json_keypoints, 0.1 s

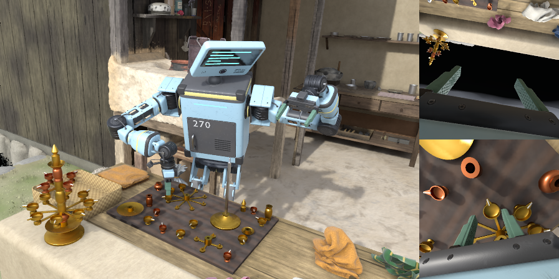R 377 -134 87, 1 0 -100, -88 -48 -1, 50. L 464 408 536, 74 -34 -57, 42 91 -1, 110. Base. Camera 1765 412 900, -91 -23 -34, -26 96 5
{"right": {"points": [376.1, -134.0, 207.1, 407.6, -116.8, 87.3, 346.1, -150.8, 86.9]}, "left": {"points": [375.0, 449.2, 604.3, 491.3, 466.9, 535.1, 437.2, 348.8, 535.9]}, "base": [0.0, 0.0, 0.000]}

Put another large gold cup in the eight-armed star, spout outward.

{"right": {"points": [412.7, -136.6, 220.9, 446.3, -124.5, 101.0, 380.4, -148.9, 100.7]}, "left": {"points": [375.3, 449.2, 604.4, 491.6, 466.9, 535.2, 437.4, 348.7, 536.0]}, "base": [-0.1, 0.0, 0.000]}
